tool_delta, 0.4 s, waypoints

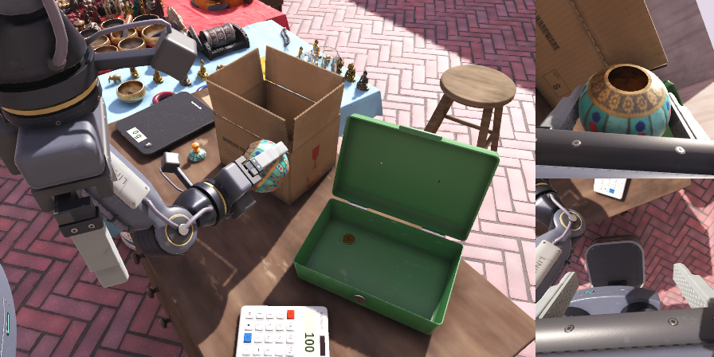R -152 287 248, 0 100 0, 31 0 -95, 110. L -23 508 549, 61 17 77, 51 -83 -22, 87. Camera 1456, -3 70 71, 100 4 0

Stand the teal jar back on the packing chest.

R500500500500500500500 L548422507520496576490
